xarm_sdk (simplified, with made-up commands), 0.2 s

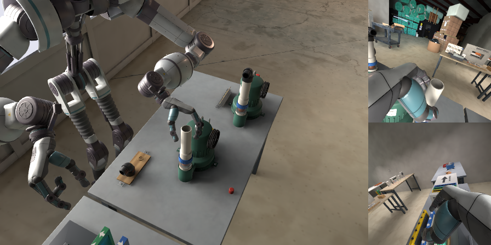R 663 -499 419, 74 21 -64, 26 -96 -1, 35, tips 21 20 153, 22 96 155, 9 55 93. L 665 -22 257, 56 -48 -67, -66 -75 -1, 60, tips 21 -18 153, 34 -98 155, 9 -98 154. Base. Camera 1171 -657 1125, -45 55 -70, 77 64 1
right.set_servo_cartesian([663.4, -498.7, 418.9, -179.4, -50.0, 14.8])
right.set_gripper_position(247)
right.move_thumb(21.4, 20.1, 153.0)
right.move_index(21.9, 95.6, 154.8)
right.move_middle(8.7, 54.6, 93.0)
left.set_servo_cartesian([665.4, -22.4, 257.4, -179.4, -47.7, -41.6])
left.set_gripper_position(428)
left.move_thumb(21.4, -17.9, 153.1)
left.move_index(33.8, -98.0, 154.7)
left.move_middle(9.2, -98.4, 154.4)
base.move(0.0, 0.0, 0.0)

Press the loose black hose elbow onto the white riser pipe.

right.set_servo_cartesian([663.1, -498.5, 418.2, -179.3, -49.9, 14.8])
right.set_gripper_position(251)
right.move_thumb(21.6, 19.9, 153.1)
right.move_middle(8.7, 54.0, 92.5)
left.set_servo_cartesian([648.4, -13.2, 275.5, -179.4, -47.7, -42.1])
left.set_gripper_position(449)
left.move_thumb(21.4, -16.9, 153.2)
left.move_index(33.8, -99.0, 154.7)
left.move_middle(9.2, -99.3, 154.4)
